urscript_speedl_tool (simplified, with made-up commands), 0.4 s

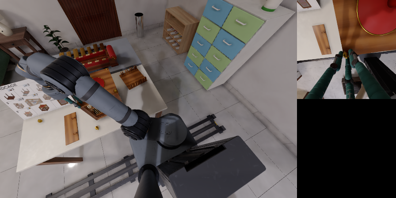R -444 586 297, -1 100 -1, 50 1 86, 23. Base. Camera 874, 0 87 50, 100 0 0

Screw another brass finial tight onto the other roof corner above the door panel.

speedl(in_tool([0.003, 0.004, 0.000, 0.00, -0.01, -0.80]), a=5)
rq_move(178)
set_base([0.000, 0.000, 0.000])
